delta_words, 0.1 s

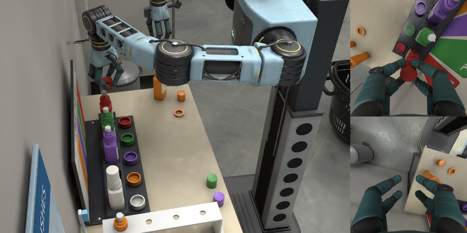R -59 791 1358, 0 100 0, 44 0 -90, 28, tips 19 -22 131, 19 22 131, -19 22 131, -19 -22 131. L -215 787 1066, 2 100 0, -77 1 -64, 8, tips 19 12 130, 19 -12 130, -19 -10 130, -19 9 130. Base. Camera 1789, 0 66 75, 100 0 0

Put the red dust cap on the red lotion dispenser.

R right 0 tipaway 0i500500500m500500500r500499500 L left 16 down 12 away 4 ccw 2 tipleft 1 close 8t500494498i500511495m500507498r500493497 B500500500
